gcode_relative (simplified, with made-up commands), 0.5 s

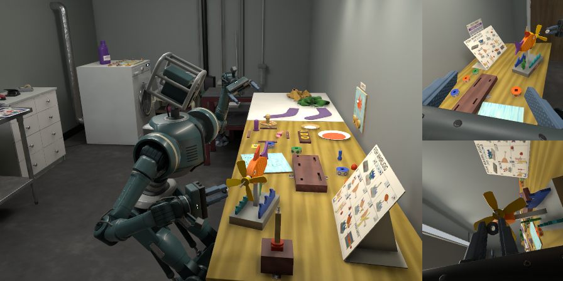R 382 -370 177, 62 78 9, 2 10 -100, 19. L 253 327 341, 69 -67 -27, -71 -55 -44, 110. Base. Camera 760 -1368 709, -36 88 -32, 93 37 -3

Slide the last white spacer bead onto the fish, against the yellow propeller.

T1 G91 G1 X6.0 Y9.1 Z-3.4 A0.9 B0.1 C-0.2 S0.0
